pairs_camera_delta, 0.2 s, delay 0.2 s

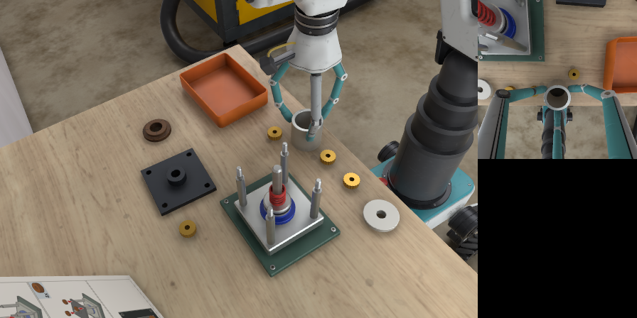R 122 -65 731, 8 61 79, -3 -79 61, 51, tips 0 -32 199, 28 16 199, -28 16 199. Camera 594, -8 -61 -79

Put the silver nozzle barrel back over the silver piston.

position x=-9 y=-19 z=-46 grip=-15 thumb thumb_x=+0 thumb_y=+9 thumb_z=-2 index index_x=-13 index_y=-7 index_z=-3 middle middle_x=+13 middle_y=-7 middle_z=-3
